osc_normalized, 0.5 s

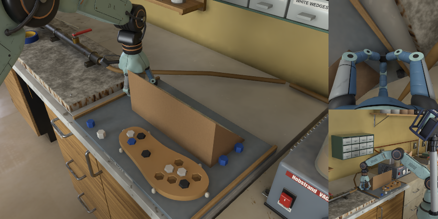R 597 69 24, 0 0 -100, 99 16 0, 15, tips 0 -16 134, 14 8 134, -13 8 134. Base. Camera 17 -454 554, 64 46 -62, 57 -82 -2

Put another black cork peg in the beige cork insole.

[-0.001, -0.001, 0.099, 0.000, 0.000, 0.000, 0.99, 0.000, 0.019, -0.018, -0.026, -0.017, -0.023, 0.034, -0.019, -0.027, 0.000, 0.000, 0.000]
